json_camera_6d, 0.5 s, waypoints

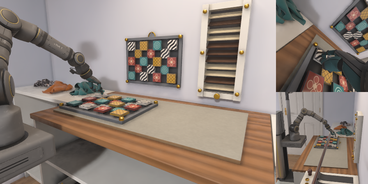R -238 15 993, -5 98 18, 75 -8 65, 0, tips 27 66 79, 27 95 101, 4 33 54. Base. Camera 270, -1 -98 -21
{"arm": {"position": [-0.238, 0.015, 0.993], "rotation": [-0.658, -0.168, 0.734, 0.752, -0.085, 0.654], "gripper": 0.000, "thumb": [0.027, 0.066, 0.079], "index": [0.027, 0.095, 0.101], "middle": [0.004, 0.033, 0.054]}, "base": [0.000, 0.000, 0.000]}

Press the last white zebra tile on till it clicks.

{"arm": {"position": [-0.239, -0.018, 0.986], "rotation": [-0.831, -0.108, 0.546, 0.553, -0.053, 0.831], "gripper": 0.000, "thumb": [0.027, 0.066, 0.079], "index": [0.025, 0.093, 0.102], "middle": [0.004, 0.033, 0.054]}, "base": [0.000, 0.000, 0.000]}
